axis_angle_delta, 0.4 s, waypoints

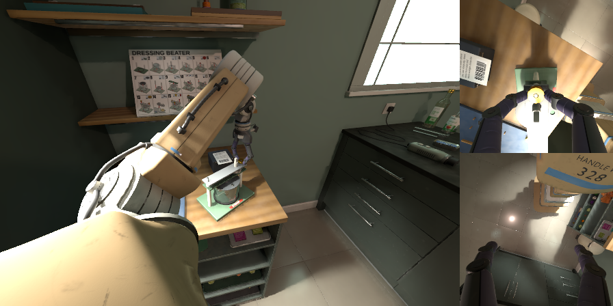R 256 -202 425, 0 0 -100, 0 100 0, 126, tips 0 -74 146, 0 74 147. L 398 580 168, 0 0 -100, 23 -97 0, 25, tips 0 20 145, 0 -21 146. Base. Head 61 31. Camera 62 81 566, 42 75 -52, 87 -49 0

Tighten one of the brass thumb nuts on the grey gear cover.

right position: 0.0 0.0 0.0; index: 0.0 0.0 0.0
left position: 0.0 0.0 0.0; rotation: 0.00 0.00 -1.00 45.4; gripper: 2.4; thumb: 0.0 0.1 0.0; index: 0.0 -0.2 0.0
base: 0.0 0.0 0.0
head: 0.0 -0.2
